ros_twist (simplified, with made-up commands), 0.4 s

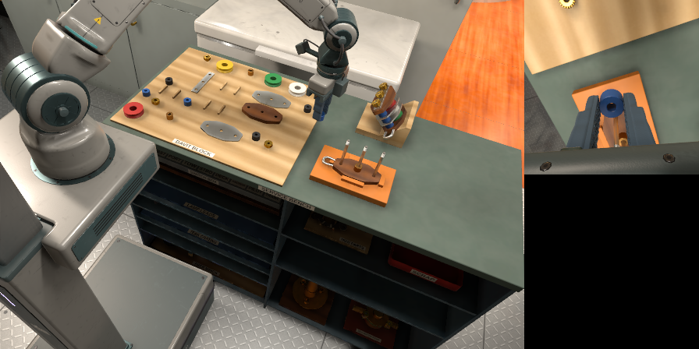R 453 -429 963, 0 -1 -100, 97 -26 0, 22. Base. Camera -315 -535 1585, 62 20 -76, 38 -92 7

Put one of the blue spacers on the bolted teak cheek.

twist: {linear: {x: -0.049, y: -0.179, z: 0.005}, angular: {x: 0.00, y: 0.01, z: 0.46}}
gripper: {position: 0.000}
cmd_vel: {linear: {x: 0.000, y: 0.000}, angular: {z: 0.000}}
